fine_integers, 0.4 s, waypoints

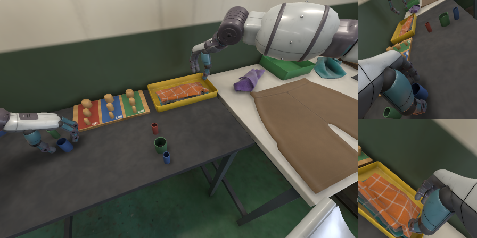R 718 -461 128, 0 0 -100, 100 0 0, 52, tips 21 22 153, 30 94 154, 6 94 154. L 707 159 45, -1 -1 -100, -17 99 0, 54, tips 21 -21 153, 29 -96 155, 6 -95 155. Head -32 49. Camera 219 -41 530, 56 -35 -75, -52 -85 0
71762,-46140,12775,-22159,-22244,24,5184,2140,2181,15302,2995,9407,15447,581,9401,15408,70663,15918,4533,2686,-31198,80,5415,2148,-2094,15341,2949,-9561,15479,569,-9537,15459,-5505,8494

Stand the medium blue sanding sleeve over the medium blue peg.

71761,-46139,12735,-22157,-22243,24,5215,2123,2120,15296,2990,9367,15444,586,9347,15409,70655,15930,4523,2690,-31201,76,4129,2148,-2694,15341,2946,-8775,15480,572,-8847,15458,-5450,8494
